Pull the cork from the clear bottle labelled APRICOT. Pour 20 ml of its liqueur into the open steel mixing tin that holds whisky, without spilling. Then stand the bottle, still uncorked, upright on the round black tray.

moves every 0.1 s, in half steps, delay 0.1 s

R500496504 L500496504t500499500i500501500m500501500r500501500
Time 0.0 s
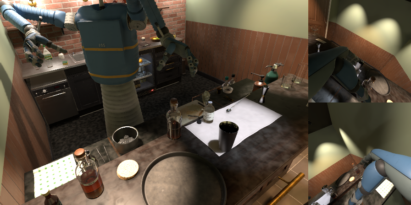C532 R346575514584547472474488404154t526483696i537667699m507668700r478668694e223520637 L522600491474557422405500532153t526517696i537333699m507332700r478331694e463472557

L502508498t500496501i500504501m500505500r500505500
L505526489502500500500i500505501
L509552477502500498500t500496501i500503501m500500501r500504500
L512574463504498498500i500502500m500502500r500502500e504572432
L515590453506498497500e501588424
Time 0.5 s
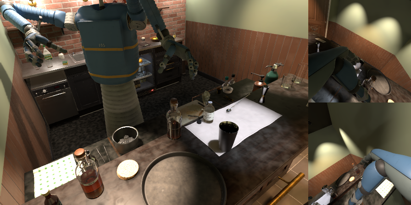C532 R346575514584547472474488404154t526483696i537667699m507668700r478668694e223520637 L523604489474558423405500532150t527513698i537338700m507335700r478337694e464475554

L516600449e501594422
L518604450506498497500e500598426
L517604454506496499500e500598432
L515596457506496497500
L514584461506496497500
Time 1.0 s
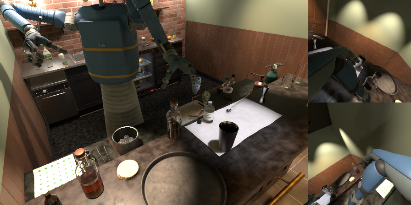C532 R346575514584547472474488404154t526483696i537667699m507668700r478668694e223520638 L526624479475561425405500531147t527512698i537339699m507338699r478337694e466492540

L510568469
L509550477504498498500
L504532486
L503516494
hold
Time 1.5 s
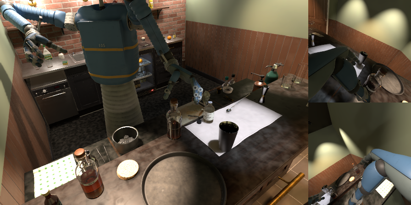C532 R346575514584547472474488404154t526483696i537667699m507668700r478668694e223520638 L528637473476563426405500530147t527512698i537339699m507338699r478337694e468504533

hold
hold
hold
hold
L500494504
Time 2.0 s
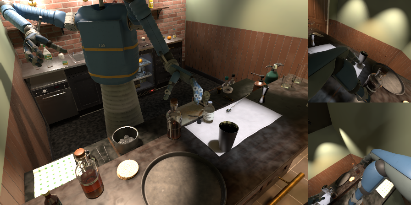C532 R346575514584547472474488404154t526483696i537667699m507668700r478668694e223520638 L528637473477563426405500530147t527512698i537339699m507338699r478337694e467504533

L500492504
hold
hold
hold
hold
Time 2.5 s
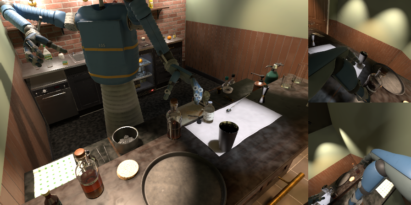C532 R346575514584547472474488404154t526483696i537667699m507668700r478668694e223520638 L528637473477563426405500530147t527512698i537339699m507338699r478337694e467504533

L493508489t500490500i500509500m500508500r500509500e479518490
L485522472t500487500i500513500m500512500r500512500e472528485
L474540449t500488500i500512500m500512500r500512500
L466554430t500489500i500511500m500512500r500512500
L459562419t500494500i500506500m500505500r500505500
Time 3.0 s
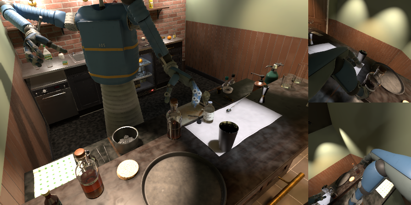C532 R346575514584547472474488404154t526483696i537667699m507668700r478668694e223520638 L526641468476563426405500530120t527498698i537353700m507351699r478350694e465507531

L459564417502498498500t500494500i500505500m500505500r500505500e451568474
L460560423t500496500m500501500r500503500e452568476
L463552433t500483500i500510500m500506499e454562481
L472540448t500497500i500503500m500501500e463550486
L478530461t500504500i500498500m500502500
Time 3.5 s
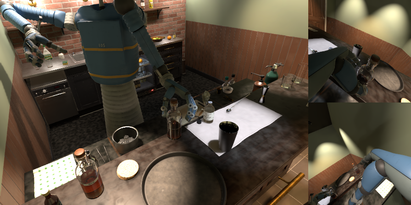C532 R346575514584547472474488404154t526483696i537667699m507668700r478668694e223520638 L519652454477564427405500530102t527487698i537361700m507357699r478358694e459518527

L485518474
L492510483
Lt500501500
L498500498
hold
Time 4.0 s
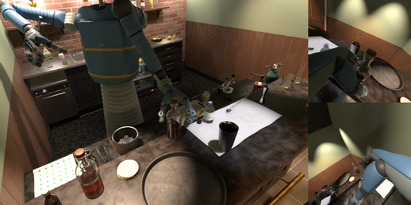C532 R346575514584547472474488404154t526483696i537667699m507668700r478668694e223520638 L516657448477564427404500530105t527491698i537359700m507359699r478358694e455523526

hold
hold
Lt500496500i500505500m500505500r500505500
hold
Lt500496500i500505500m500505500r500505500
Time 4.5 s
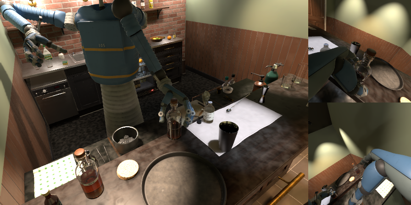C532 R346575514584547472474488404154t526483696i537667699m507668700r478668694e223520638 L515657448477564427404500530101t527489698i537362700m507362699r478361694e455523526

Lt500496500i500505500m500505500r500505500
Li500505500m500505500r500505500
Lt500496500i500505500m500505500r500505500
Lt500496500i500505500m500505500r500505500
Lt500496500i500505500m500505500r500505500
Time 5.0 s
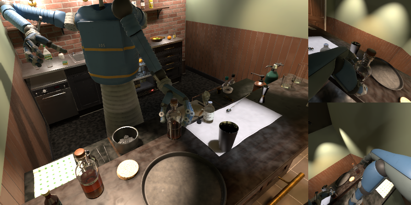C532 R346575514584547472474488404154t526483696i537667699m507668700r478668694e223520638 L516657448477564427404500530088t527484698i537370700m507369699r478368694e455523526

Lt500496500i500505500m500505500r500505500
Lt500496500i500505500m500505500r500505500
Lt500496500i500505500m500505500r500505500
Lt500496500i501500500m500499500r500505500
Lt499496500i500499500r500505500
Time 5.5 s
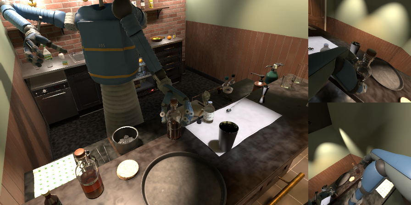C532 R346575514584547472474488404154t526483696i537667699m507668700r478668694e223520638 L516657448477564427404500529075t527478698i537376700m507376700r478376694e455523526

Lt499495500r500505500
Lt501485498i500510499m500506499r500503500
Lt502468494i500520497m500512498
Lt504455489i500528495m500516497
hold
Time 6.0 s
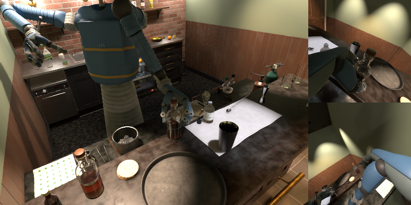C532 R346575514584547472474488404154t526483696i537667699m507668700r478668694e223520638 L515657448477564427404500530070t527472698i537377700m507375699r478381694e455523526

Lt504454488i499529494m500517496r500503500
hold
hold
Lr500506499
hold
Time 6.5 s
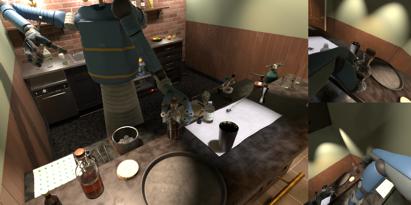C532 R346575514584547472474488404154t526483696i537667699m507668700r478668694e223520638 L515657448477564427404500530069t527471698i537377700m507376699r478383694e455523526

hold
Lr500502500
hold
Ri498500500m500490500r500498500
Ri495500500m500459492r500469500 Lt503455488r500501500
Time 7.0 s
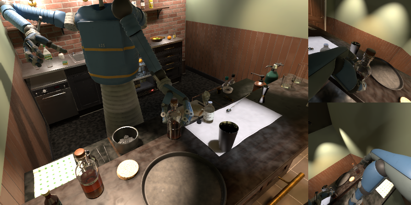C532 R346575514584547472474488404154t526483696i537667699m507668700r478668694e223520638 L515657448477564427404500530069t527472698i537377700m507376699r478385694e455523526

Ri492500499m501421463r501419478
Ri492500499m503419429r503403432
Rm504451439r503437418
Rr503480440
Rm501496489r501498482
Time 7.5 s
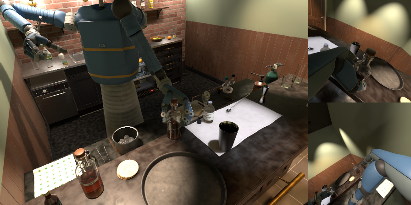C532 R346575514584547472474488404109t526482696i527663699m510572630r481564619e223520638 L515657448477564427404500530069t527472698i537377700m507376699r478385694e455523526

Rm500499491r501500494
R504498502t500504501i499495501r500501497 L500494504
R523494497500502502500t500512502i499487501 L500476504
R548490489502502504500 L497454506t502455488
R583486479505504507500t500514501i500494499 L493422505e488440521
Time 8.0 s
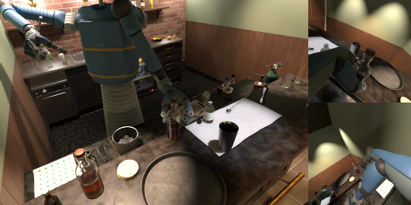C532 R347575513584547472474488404094t527491698i526652701m510570620r482565607e223520637 L515656448478565427404500529069t527472698i537377700m507376699r478385694e455523526

R610482470507504509500t500511500i501492499 L489394507498502500500e482416532
R627480466507506509500t499510500i500490500 L480378514500504500500e479402542
R635478463507508511500t500509500i500489500 L472376517500508500500e482398548
R637478463507508511500t500509500i500488500 L455382525498514500500e486402551
R637478465507508511500t500509500i500489500 L438396531498522500500e492412549
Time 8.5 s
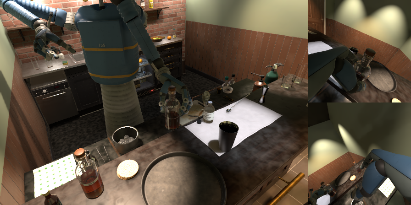C532 R368573506580553472472492404071t526507699i526638700m510570619r482565607e238504618 L512638449476564427405500531069t526472698i537377700m507376699r478384694e452507532

R635478463507508511500t500509500i500489500 L421416539498528500500e495428544
R635478463507506511500t500509500i500488500 L409436542498532502500e500442536
R635478463507508511500t500509500i500489500 L398452545500536502500e503458530
R635478461507508511500t500509500i500495500 L394466546500538502500
R635478461507508511500t500509500i500497500 L390472548500538502500
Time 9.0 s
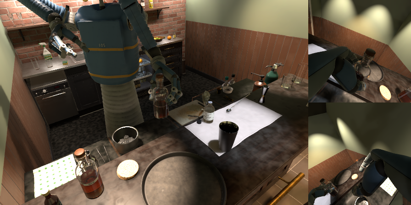C532 R394570498575560472468495405048t526521698i527620700m510570619r482565607e268484600 L497625457464564432412501547069t526472698i537377700m507376699r478384694e450492541

R635480461507508511500t500498500i500498500 L390478550500538502500
R635488461507508511500t501508498i501487498m500500498r500500498e691456467 L388482550498538502500e499486510
R635496461505508509500t500504500i500499500m500500501r500499500e689472469 L388486550500540502500e495492506
R634506459505508509500t500513499i500492499m500500499r500500499e685490469 L388488550500540502500e494496503
R628516458503506508500t500501501i499505501m500500502r500500501e679506470 L388490548500538502500e494496503
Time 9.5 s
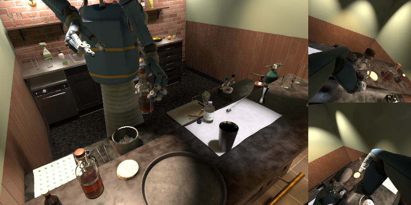C532 R420569489569567473464499407035t527531698i527614699m511570619r482564606e303471594 L476622466450564442425501566069t526472698i537377700m507376699r478384694e448487546

R615522461503506506500t500499500e658518472 L398492545500534502500e496500504
R596522467501506506500i499505500e634528473 L411492540500530502500
R573520476e601530475 L430492532500524502500
R552514484e573530476 L447492524500518502500
R529508491498502500500e546524481 L464492518500512502500
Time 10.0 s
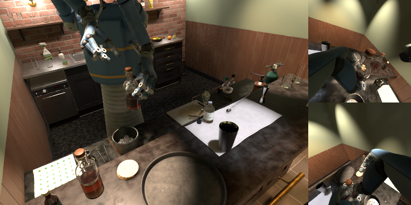C532 R439574482565571473462500408036t527531698i527618700m511570620r482565606e332472590 L460622474440564452438501579069t526472698i537377700m507376699r478384694e445485548

Re526520483
R502498500 Lr500503499
hold
hold
R498496504500500500500
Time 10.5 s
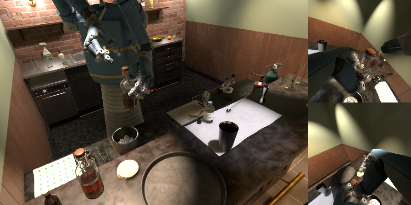C532 R443575480565571472461500408037t527531698i527618700m511570620r482565606e337473589 L455622476437564456442500582069t526472698i537377700m507376699r478384694e445485548

R498496504 L500494504
hold
hold
hold
hold
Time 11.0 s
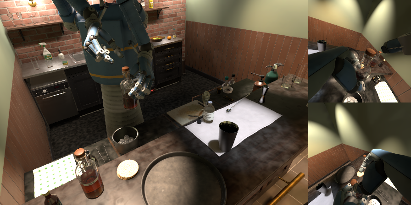C532 R443575480565571472461500408037t527531698i527618700m511570620r482565606e337473589 L455622476437564456443500582069t526472698i537377700m507376699r478384694e445485548

R495496506
R495494507 L496492504
R495494509
L495492506
hold
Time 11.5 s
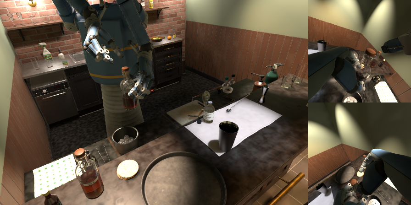C532 R443575480565571472461500408037t527531698i527618700m511570620r482565606e337473589 L455622476437564456443500582069t526472698i537377700m507376699r478384694e445485548

hold
L500494504
hold
Rt500504500i500498500
R504508500t500508499i500494499m500500499r500500499
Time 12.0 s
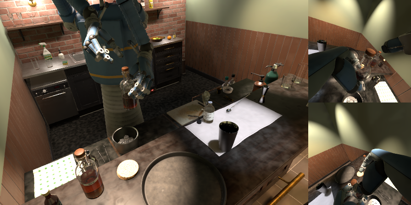C532 R443575481565571472461500408037t527531698i527618700m511570620r482565606e337473589 L455622476437564456443500582069t526472698i537377700m507376699r478384694e445485548

R514522498t500503500i500499500m500501500r500500501
R529542491t500508499i500493499m500501499r500500499
R542558487t500498501i500500501m500500501r500500501e533568441
R544564487t500498500e522582430
R542558489m500500501e516582431
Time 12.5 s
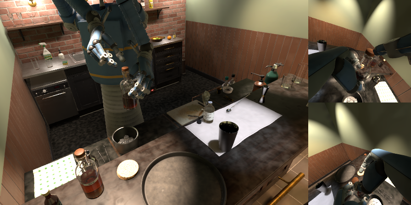C532 R447581479565571473461500408028t527538698i527614700m511570619r482565606e340477586 L455622476437564456442500582069t526472698i537377700m507376699r478384694e445485548

R529544491t500498500e508570445 Lt504455488i499529494m501517496r501504499
R519528496e503558456
R510514501e502542468
R504506504
hold
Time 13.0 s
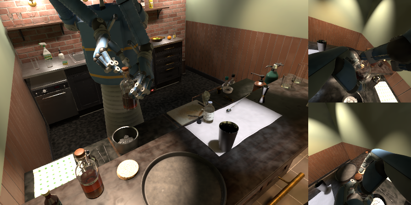C532 R453589476565571473461500408032t527534698i527615700m511570620r482565607e341488577 L455622476437564456442500582069t526472698i536377700m507376699r478385693e445485548

hold
hold
hold
Rt500503500i500496500
Rt500505500i500494500
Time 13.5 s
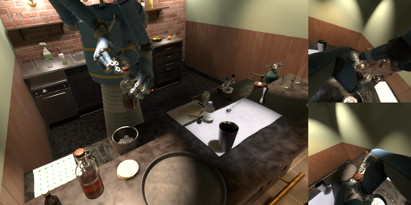C532 R453589476565571472461500408032t527534698i527615700m511570620r482565607e340489576 L455622476437564456443500582069t526472698i536377700m507376699r478385693e445485548

Rt500505500i501494500
Rt500504500i501494500
Rt500504500i501494500
Rt500504500i500494500
Rt499504500i500494500
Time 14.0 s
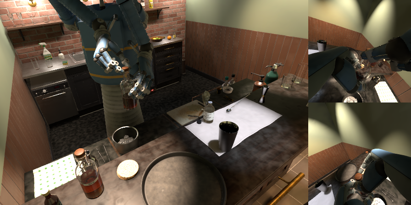C532 R453589476565571472461500408021t527541698i528606700m511570620r482565607e340489576 L455622476437564456442500582069t526472698i536377700m507376699r478385693e445485548

Rt500504500i500499500
Rt501510498i502488497m500500498r500500498
Rt502525493i504474492m500499495r500500495
Rt504538487i507461485m500499495
Rt504541485i507461484m500499495r500500495
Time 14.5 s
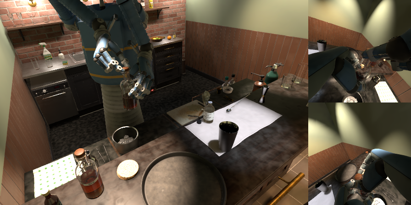C532 R453589476565571472461500408013t527546698i529600700m511569616r482565604e340488576 L455622476437564456443500582069t526472698i536377700m507376699r478385693e445485548

Rt504542484i506459482m500500495r500500495
Rm500500495
R496496502t504540485m500500495r500501496
Rt510540485m500500495r500501496
Rt513541485i506461483m500500495r500501496
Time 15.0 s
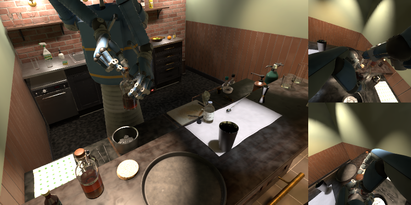C532 R453589476565570473461500408011t521547697i530599699m511569609r482565597e340488576 L455623476437564456443500582069t524472698i536378700m507376699r478385693e444485548

Rm500500495r500501496 Lt507454488r500505499
R495498506
R495494506t513542484i507462484m500502497r500502497
R495488506
R495484506
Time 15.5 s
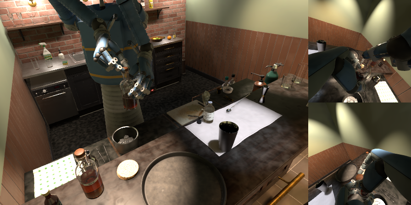C532 R453588476565570472462499408012t523546697i529599699m511570603r482567592e340488576 L455622476437564456443500582069t525473698i536378700m507376699r478385693e445485548

R497476506t510538486i501464485m500501499r500501499 Lr500502500
R497472506t509541484i500460482
R497464506t511541484
R496458504 Lr501500500
R496448504
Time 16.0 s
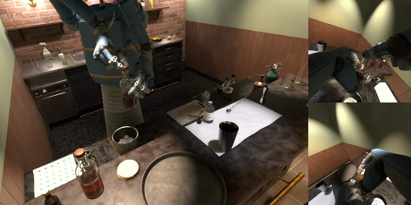C532 R453587476565571473461500408012t525547697i535599699m511572601r482569590e341487577 L455621476437564455442501582069t527473698i537378699m507377699r478386693e444484548

R495456506
R497456506t511540485i501461483 Lr500502499
R497456506t511535488i500467486m500501499r499501499
R498460504t510529491i500473490m500501497r499502497
R498468504t505523493i501480493m500501497 Lt504454488r500503500
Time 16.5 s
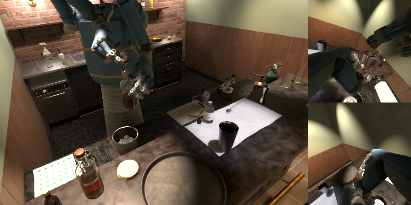C532 R453577476565571472461500408014t532546697i530599699m511572600r481570589e340482581 L455622476437564456443500582069t527473698i536378699m507377699r478386693e445485548

R498478504t501522493i501481494m500500499r500500499
Rt500521494i502483495m500500501r500500501
Rt499518495i502484495 Lr499500500
Rm500500502r500499501
Rr500499501
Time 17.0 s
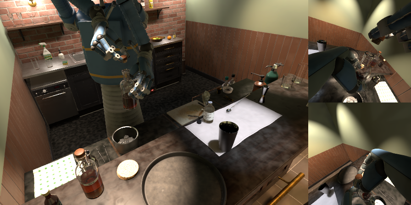C532 R453574476565571472461500408014t534546697i529600699m511573599r481570589e340480583 L455622476437564456443500582069t527473698i536378699m507377699r478386693e445485548

hold
Rt499516496i502485496
Rt498511497i501489497
Rt498508498i501492498
Rt499506499i500494499
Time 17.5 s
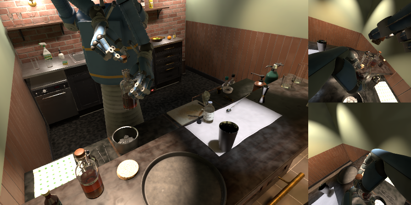C532 R453574476565571472461500408015t531546697i529601699m511573600r481569589e340480583 L455622476437564456443500582069t526472698i536378699m507377699r477385693e445485548

Rt499505499i500495499
Rt499504499i500496499 Lt503454488r501501500
Ri500496499
Rt499503499i500497499
Rm500499501r500500501
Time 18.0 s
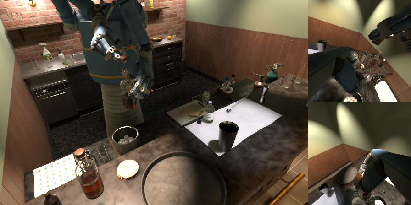C532 R453574476565571472461500408016t529545697i528602700m511573600r481569589e340480583 L455622476437564456443500582069t526472698i536378699m507377699r478385693e445485548

R495496506m500499502 L500492504
R478496514500502500500m500499502r500499502 L516490498498500496500
R453494523498504500500t500503500m500500502 L541486491499498490500
R418498535498506500500m500500502 L575482480498496484500
R386506545498508500500t500504500i500496500r500500501 L604478472499492478500e515506494
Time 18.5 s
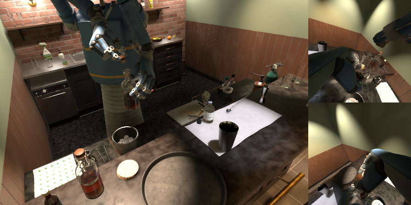C532 R450574478565571471460499408016t529545697i528602699m511572603r481568591e338479583 L458622474439565455442502582069t526472698i536378699m507377699r478385693e445485548

R366522545500510500500t500505499i500495499 L625476466497490473500e514512487
R359538540500512502500t500506499i501493499m500500499r500500499 L633474461497490472500e512516485
R362562527500514502500t500507498i501492498 L637474461497488470500e512520483
R372584512500514502500t500508498i501492498m500501498r500501498 L639474460495488469500e512526479
R388602497500516502500t500509498i501491498 L641474460496488467500e511530477
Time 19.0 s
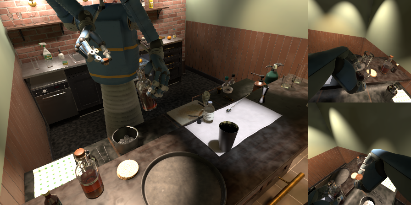C532 R426579484562570465453497412015t528545698i528601700m511571602r481568591e322475586 L483619467452574452440512579069t526472698i536378699m507377699r478385693e449485547

R399616484500516502500 L639474460496488467500e509536473
R412624476500516502500t501510498i501490498 L639474460496488467500e509538471
R419630471498516502500 L637474461496486467500e510544469
R423630467498516502500 L637476461496486467500e510550465
R427630468498516502500 L635478461496486467500e510556461
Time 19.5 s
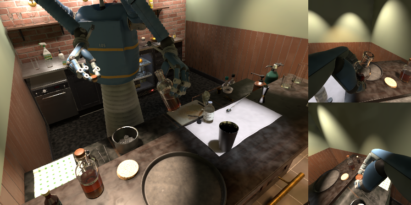C532 R407602480558570458445496417015t528546697i528601700m511572601r481569590e313487577 L511616457470580448439526575069t526472698i536378699m507377699r478385693e453489543

R425630465498518502500 L637480459496488467500e513564457
R427630466498516502500 L637484461498488466500
R427630466496516502500 L637486459498488464500
R427630466496516502500 L635488459498486464500e511586453
R427630466496518502500 L635492459498486464500e512594451
